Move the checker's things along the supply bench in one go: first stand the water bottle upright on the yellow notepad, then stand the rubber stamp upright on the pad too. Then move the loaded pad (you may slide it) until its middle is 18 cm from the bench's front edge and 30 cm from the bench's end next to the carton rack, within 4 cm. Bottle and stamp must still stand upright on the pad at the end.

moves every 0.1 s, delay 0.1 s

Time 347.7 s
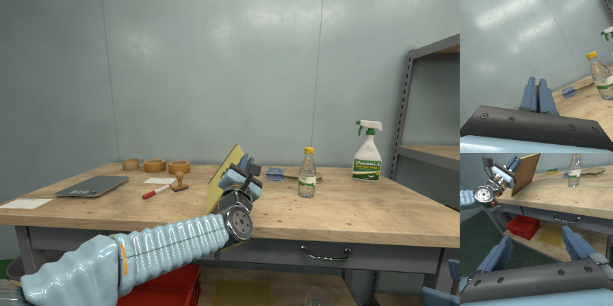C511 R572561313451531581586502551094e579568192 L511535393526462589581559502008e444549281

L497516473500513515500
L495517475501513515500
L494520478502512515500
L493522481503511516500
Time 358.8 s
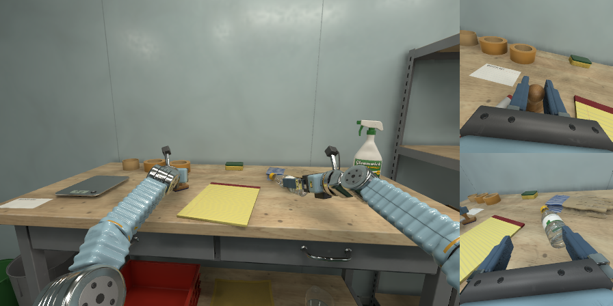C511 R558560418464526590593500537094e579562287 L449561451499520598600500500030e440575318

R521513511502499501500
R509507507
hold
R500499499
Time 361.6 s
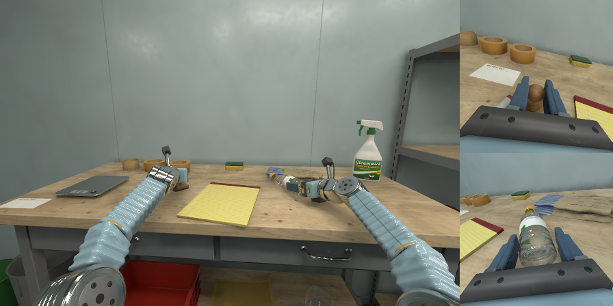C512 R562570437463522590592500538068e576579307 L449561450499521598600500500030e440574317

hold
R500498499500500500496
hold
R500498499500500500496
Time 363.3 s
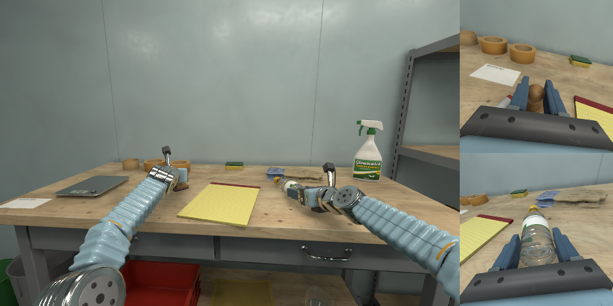C512 R558570419475523594597500526060e578561286 L449561451499521598600500500030e440574317

R489498463499506500500
R489498465499506500500
R490498470500505500500
R491498475500504500500
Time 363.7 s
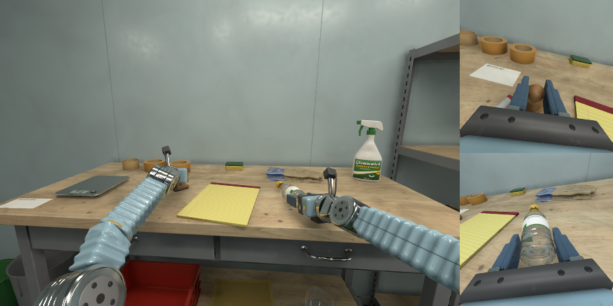C511 R554570405483523596599500517060e573552271 L449561451499521598600500501030e440575318

R492498479500504500500
R492498479499504500500
R491498477499504500500
R491498477500504500500
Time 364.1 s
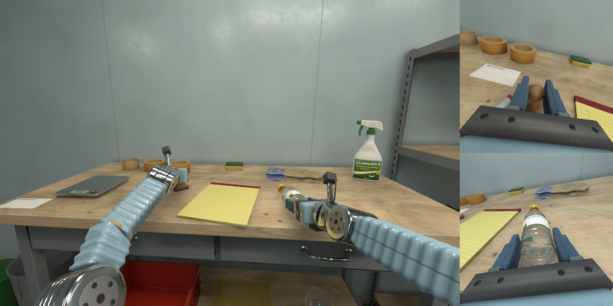C511 R551570397489524597599501511060e565548261 L449561451499521598600500501030e440575318

R491497477500504499500
R491497477500504499500
R491497478500504499500
R493497483500503500500
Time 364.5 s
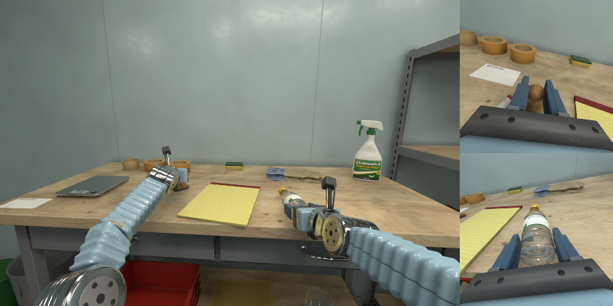C511 R548570388494524597600500506060e556545252 L449561451499520598600500500030e440575318

R496497489500502500500
hold
hold
hold
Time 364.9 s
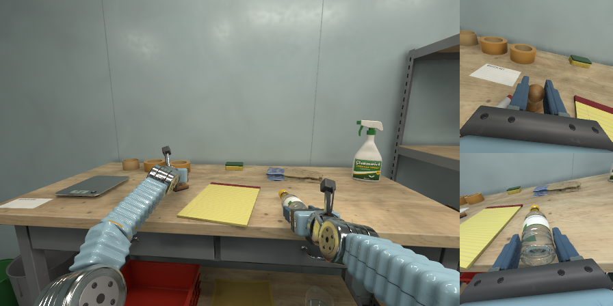C511 R546570384497524597600500503060e551545248 L449561451499520598600500500030e440575318

R500498499500500500517
hold
hold
hold
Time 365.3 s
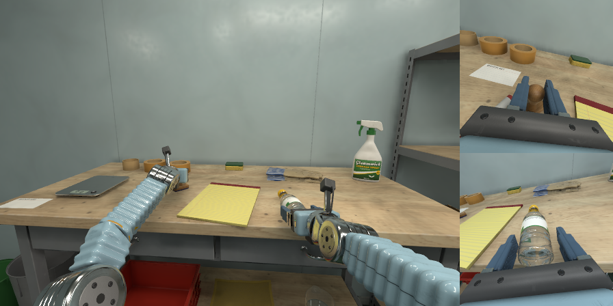C511 R546570384497524597600500503077e550545248 L449561451499520598600500500030e440575318

hold
hold
R500497502496500500500
R500495505491500500500
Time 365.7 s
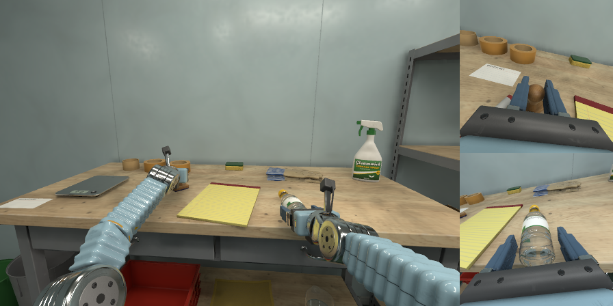C511 R546570384497524597600500503077e550545248 L449561451499520598600500500030e440575318

R500493510486500499500e479502519
R500493512482500499500e472505528
R499496514480500499500e468508537
R499499513480500500500e474511542
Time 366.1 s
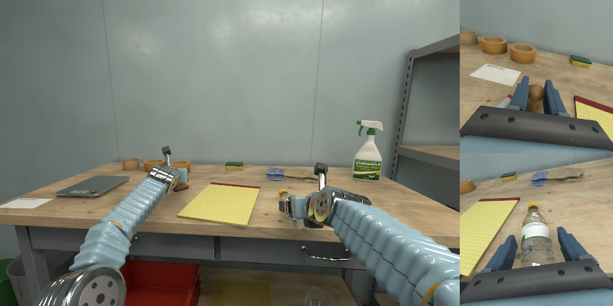C511 R546567389497544590600500503077e543545254 L450561451499521598600500501030e440574318

R499502513480500500500e482514547
R500504512480500500500
R500505511481500499500
R500505510484499499500
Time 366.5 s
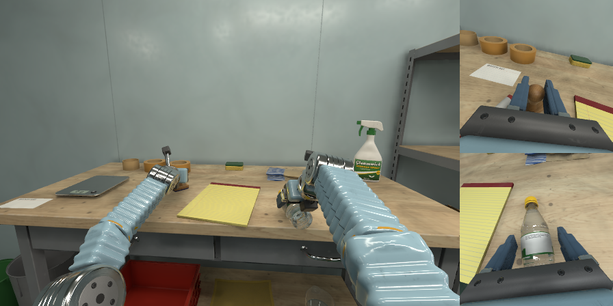C511 R546569394498567574600500503077e536551272 L449561451499521598600500501030e440574318

R500506510486500500500
R500507510488500500500
R500507508490500500500
R500505505493500500500
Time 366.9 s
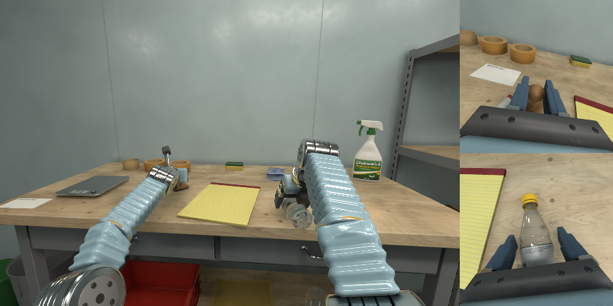C511 R546572399498580560600500503077e538560290 L449561451499521598600500501030e440574317

R500502502
R500500500499499500500
hold
R501499499500500500500
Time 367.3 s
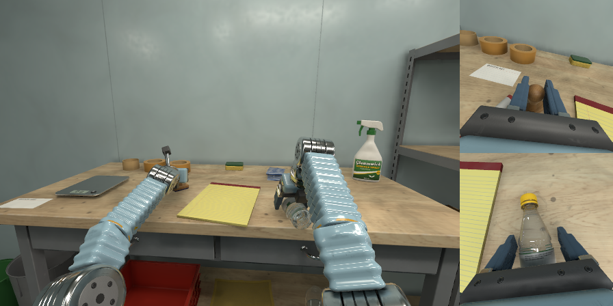C511 R546573400498583556600500503077e540565298 L449561451499521598600500501030e440574317

R500498499
hold
hold
R501499498500500500494
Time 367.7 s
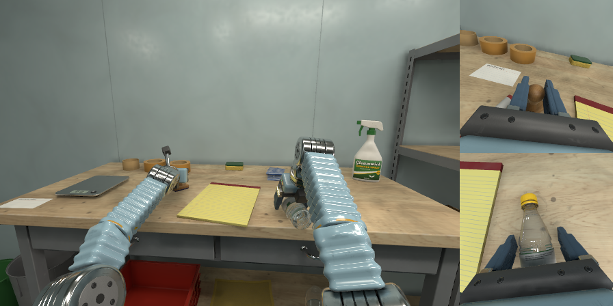C511 R546573400498583556600500503077e540565298 L449561451499521598600500501030e440574317

hold
R501498499500500500494
hold
R500499499500500500494
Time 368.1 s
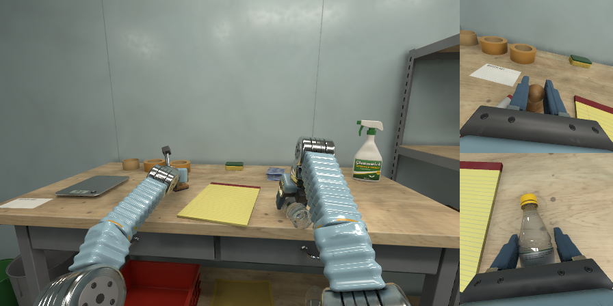C511 R546573400498583556600500503065e541565298 L449561451499521598600500500030e440574318

hold
R501500499500500500494
hold
hold
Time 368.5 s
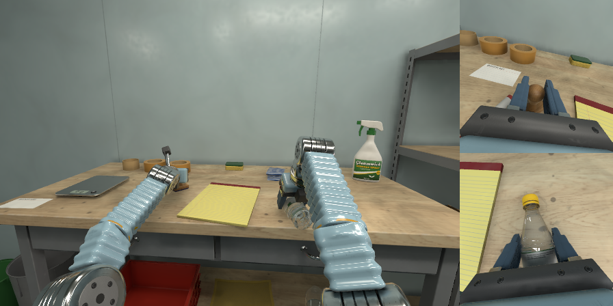C511 R546573400498583556600500503057e541565298 L450562451499521598600500500030e440574318

hold
R501501499500500500494
hold
R501501499
hold
R501501499500500500504
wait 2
R501492498503500500500
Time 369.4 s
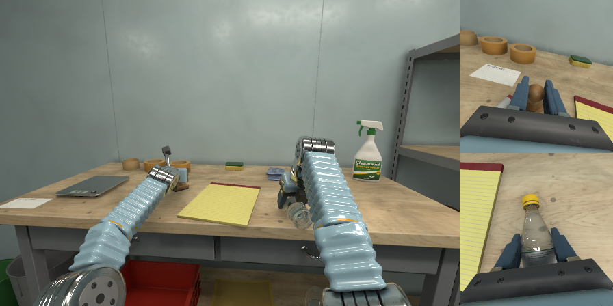C511 R546573400498583556600500503056e541565298 L450562451499521598600500500030e440575318

R501483496507500500500
R501477495510500500504
R500476494512500501500
R501477495515500501500
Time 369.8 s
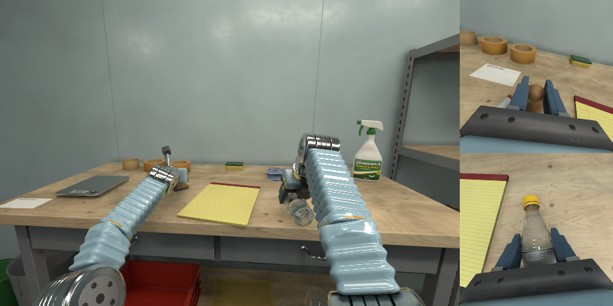C512 R546567399498577564600500503054e539561293 L449561451499520598600500501030e440574317

R502478495517500501500
R502479495519500500500
R502480495519500500500
R502481495519500500500
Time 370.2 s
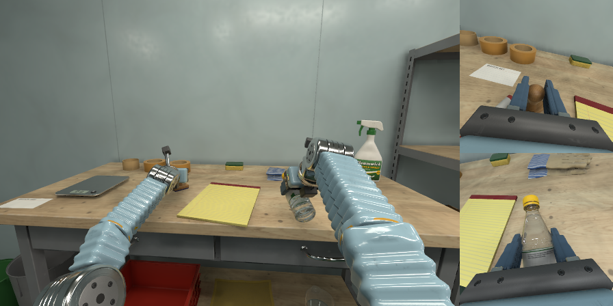C512 R547560398497559580600500503054e538553278 L449561451499520598600500500030e440575318

R502482495519500501500e501490470
R502484494520500501500e502492472
R502485494519500501500
R503487494518500501500
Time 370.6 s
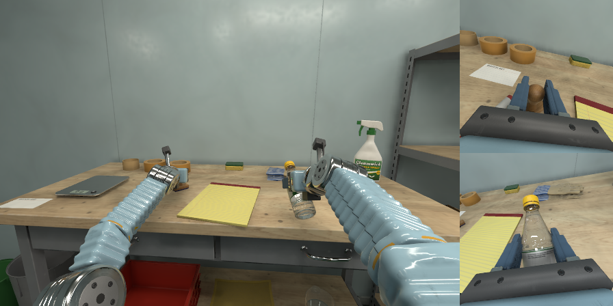C511 R547553396497536593600500504054e539548265 L449561451499520598600500500030e440574318

R503488494516500501500
R502490494514501500500
R501491495511500500500
R501493496509500500500
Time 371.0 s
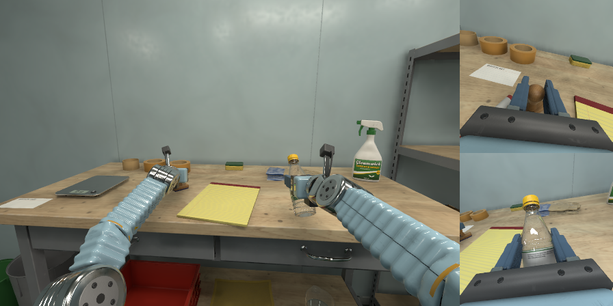C511 R548550394497515599600500503054e547546257 L449561451499520598600500500030e440575318

R501494497507500501500
R500495498
hold
hold
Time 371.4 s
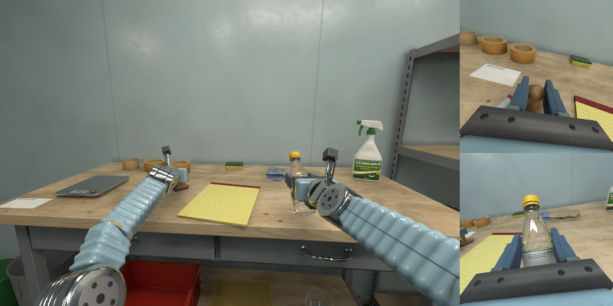C511 R549548394497507600600500503054e553545255 L449561451499520598600500501030e440575318

hold
R500498498504500500500
R501498497507500500500
R502498495511500500500
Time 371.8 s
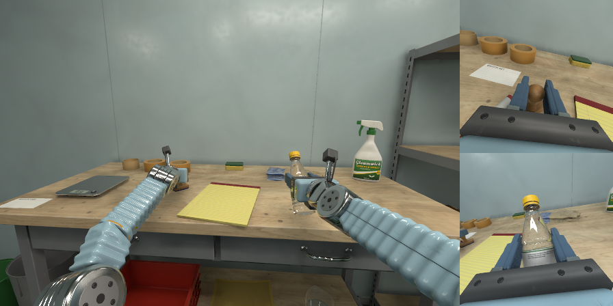C511 R549548394497504600600500503054e555545255 L450561451499520598600500500030e440575318

R501497494514500500500
R501496492517500501500
R501495492518499501500
R500495491519499501500
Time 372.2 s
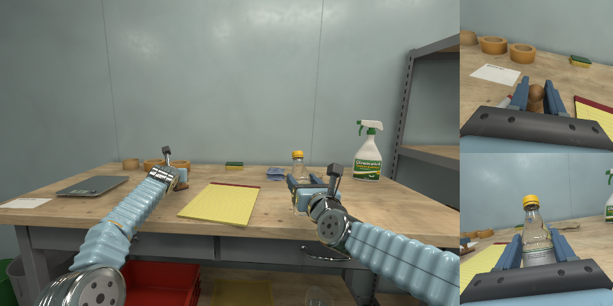C511 R549548392498484599600500502054e566547256 L449561451499520598600500500030e440575318

R500496492519500500500
R499497493517500500500
R500498494516500500500
R500500493514500501500
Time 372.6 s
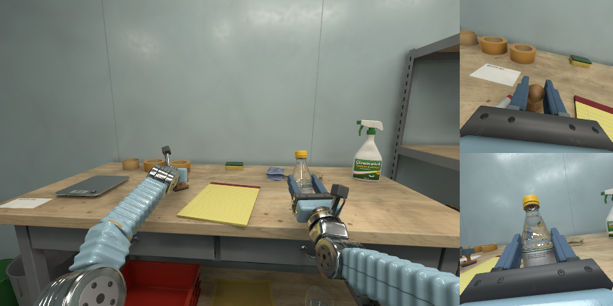C511 R549547389497461592600500503054e565547259 L449561451499521598600500501030e440575318

R501503493512500501500
R501503494509500501500
R501503497507500500500e497502512
R500504498
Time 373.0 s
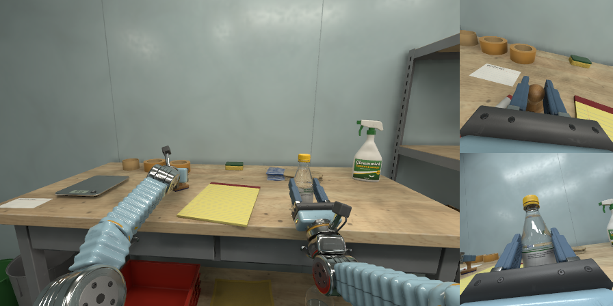C511 R549549387497447585600500503054e561548263 L449561451499521598600500501030e440575318

R501505499
R499502499
hold
hold
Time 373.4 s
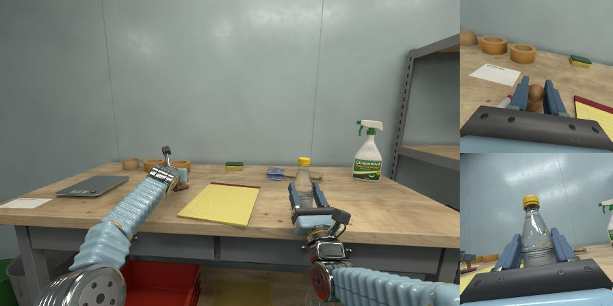C511 R549552387497446584600500503054e561548266 L449561451499521598600500501030e440575318

hold
R500498499
R500499499
R500500499
R500500499
R500498499
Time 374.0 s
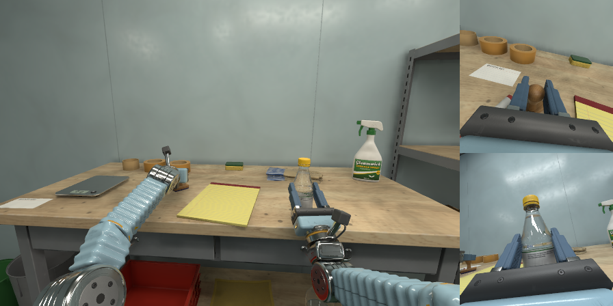C511 R549552387497445584600500503054e561548266 L449561451499521598600500500030e440575318

hold
hold
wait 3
R500498499500500500526
hold
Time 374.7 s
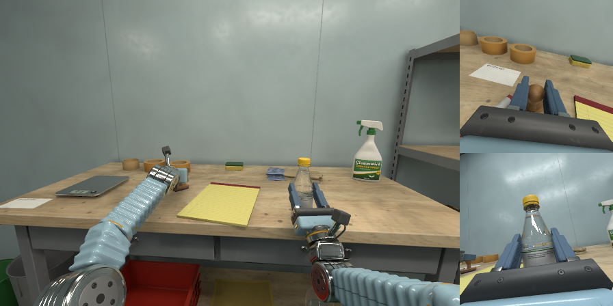C511 R549552387497445584600500503054e561548266 L449561451499521598600500500030e440575318

hold
hold
hold
hold
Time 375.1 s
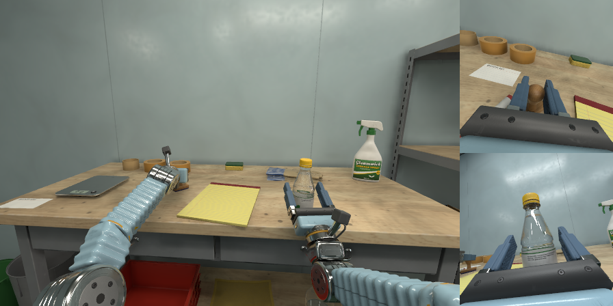C511 R549552387497446584600500503080e561548266 L449561451499521598600500500030e440575318

hold
hold
R500500500496500500500
R500502501492500500500
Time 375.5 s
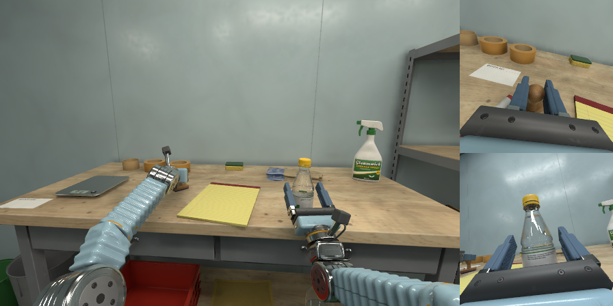C511 R549552387497446584600500503080e561548266 L449561451499521598600500500030e440575318

R500503502488499499500
R499505503485499499500
R500506504482499499500
R500507504481499499500
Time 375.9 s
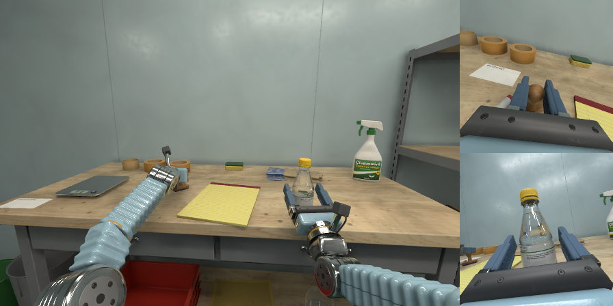C511 R549553388496459591600500504080e566548261 L449561451499520598600500500030e440575318

R500507503480499499500
R499508502480499499500
R499509502480498499500
R500509502481499498500
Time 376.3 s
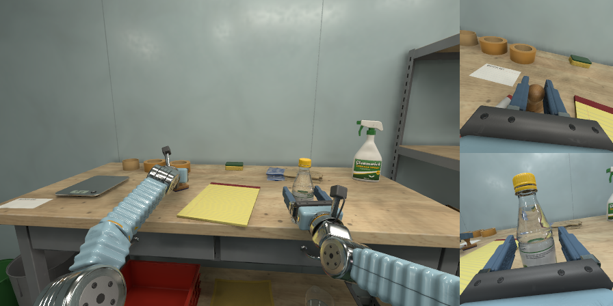C511 R549557390495485599600500505080e570548256 L449561451499520598600500500030e440575318

R500509501481499498500
R499511501481499498500
R498512502483498499500
R497505500486498499500e426493501
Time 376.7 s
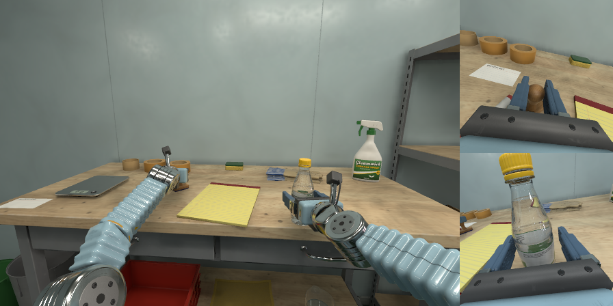C511 R549562391493512599600499507080e568547254 L449561451499520598600500501030e440575318

R499500498487499499500
R501501497487500499500
R502506499487500499500
R503506500489500499500
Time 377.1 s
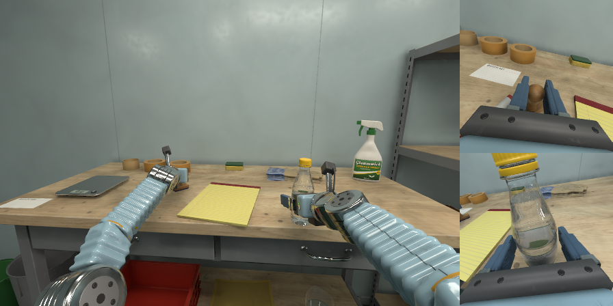C511 R548564391491530595600500510080e541546256 L450561451499521598600500500030e440575318

R502504499492500499500
R501502499
hold
hold
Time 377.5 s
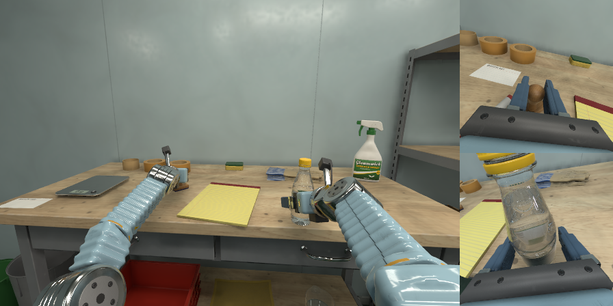C511 R549566391491541591600500510080e533548260 L449561451499521598600500501030e440575318

hold
R501499499500500500495
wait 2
R500498499
hold
R500498499500500500495
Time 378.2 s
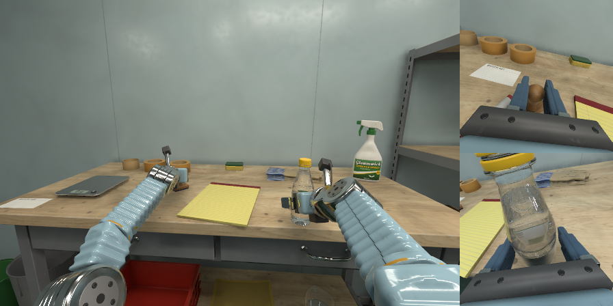C511 R549566391491541591600500510075e533548260 L449561451499521598600500500030e440575318

hold
R500499499500500500495
hold
R500498499500500500495
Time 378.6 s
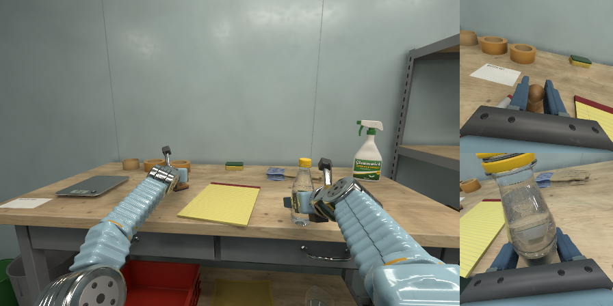C511 R549566391491541591600500510065e533548260 L449561451499521598600500500030e440575318

hold
R500498499500500500495
hold
R501498499501500500495
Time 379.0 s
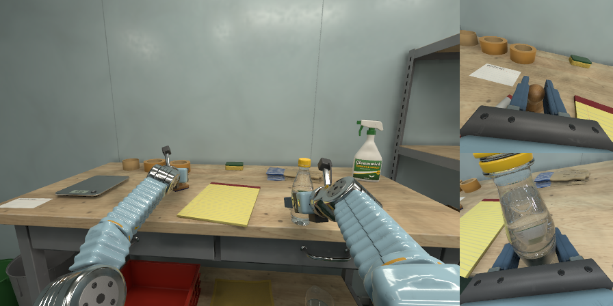C511 R549566391491541591600500510060e533548260 L449561451499521598600500500030e440575318

hold
hold
hold
R498488500500500500500
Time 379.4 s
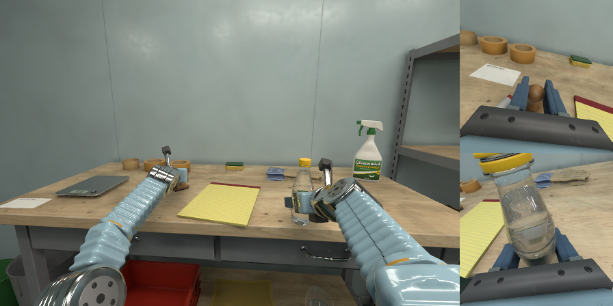C511 R549566391491540591600500510059e534548260 L449561451499521598600500500030e440575318

R494478502500500500505
R483476509500497500500
R473482516500494500500
R464490522500492500500
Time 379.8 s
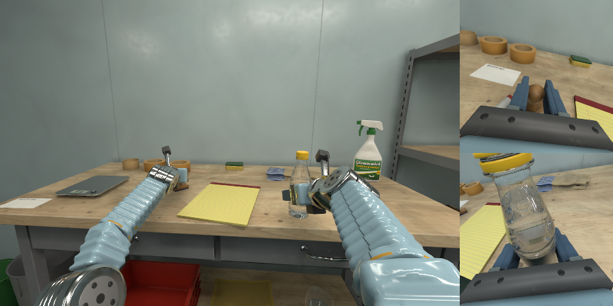C511 R546560393490541591599500511059e531549263 L449561451499521598600500500030e440575318

R459495524501491500500
R457497526501491501500
R457498526501490501500
R458498525501491500500
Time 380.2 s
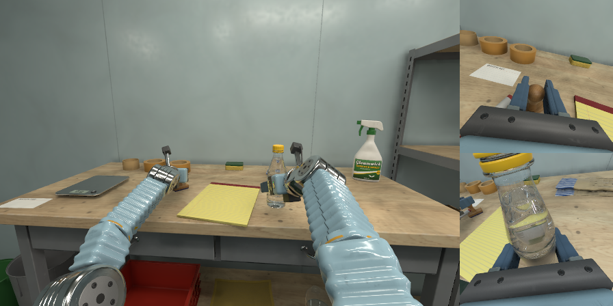C511 R530558403480541589597500523059e529553274 L449561451499521598600500501030e440574318

R457498525501491500500
R457498525501491500500
R461499524501491501500
R470503518501493501500
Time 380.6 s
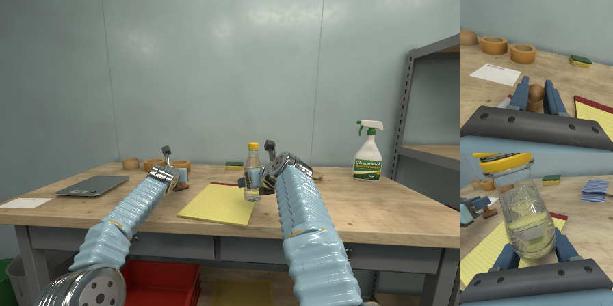C512 R513559414469541586594499534059e527561288 L449561450499521598600500501030e440574318

R479507512501495501500
R489509505
R496510501
R500506498
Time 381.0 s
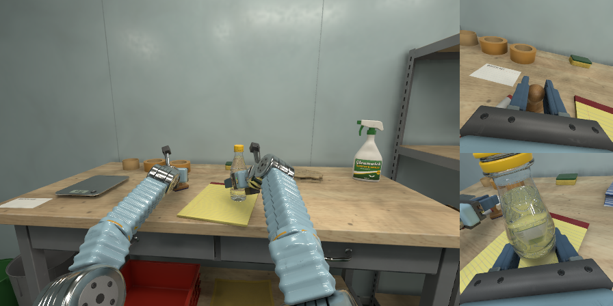C512 R504562420462541583591500541059e527566296 L449561450499521598600500501030e440574317

hold
hold
hold
R501500499500500500525
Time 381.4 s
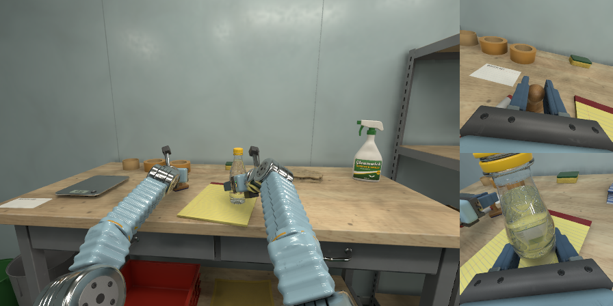C512 R503564419462540583591500541059e526566294 L449561451499521598600500500030e440574318

hold
R501499499
hold
hold
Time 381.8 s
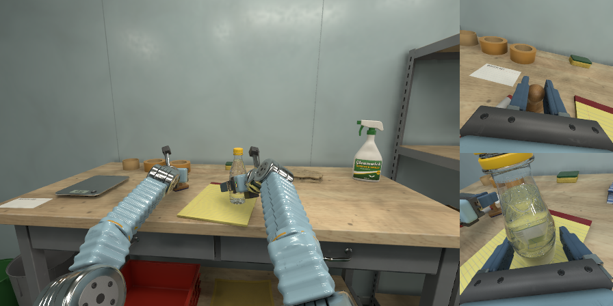C512 R503564420462540583591500541084e526566294 L449561451499521598600500500030e440575318

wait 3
R504497492e497496494 L502489492
R508496484e497489484 L504481486
R512493474 L510475480501503500500
R514493469 L519481480500506500500
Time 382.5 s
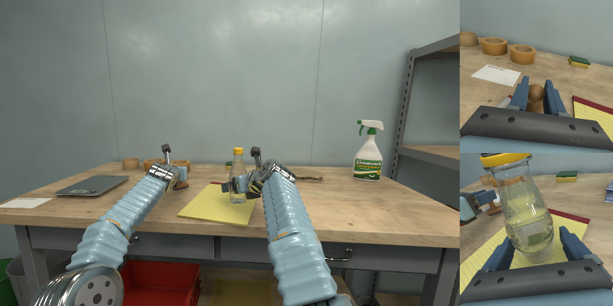C512 R505564417462540583591500541084e525564291 L450558448499521598600500501030e440572315

R515495468498500499500 L531489480500511500500
R515495468496501498500 L542494480500515500500
R514496472494502497500 L548498480500517500500
R512496476494502497500 L549499479500517500500
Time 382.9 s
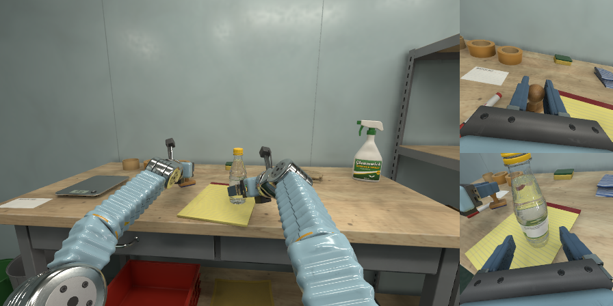C511 R510562405463542583591500541084e527555278 L461554441512520597599500487030e437567310

R510497481495502498500 L549499479500517500500
R507497486496502499500 L545499480500516500500
R503498492 L533504485500512500500
L520510491500508500500
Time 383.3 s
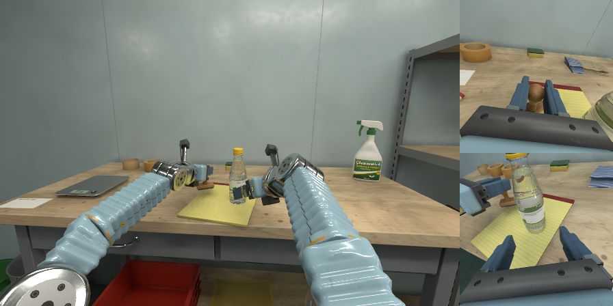C511 R514561397466549581592500539084e527553273 L480554433534521592594501466030e434566307

L510512495
L504512498
R501498499 L501507499
L500502499
